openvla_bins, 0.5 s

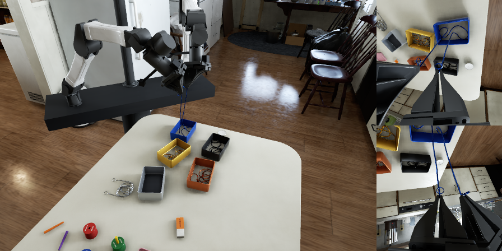R -32 -133 945, 71 55 43, 23 -76 60, 3. L -5 -164 981, 2 98 19, 45 -17 88, 3. Camera 679, 2 -81 -59

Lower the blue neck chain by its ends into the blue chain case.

128 185 171 148 108 156 5 126 191 171 139 129 131 4
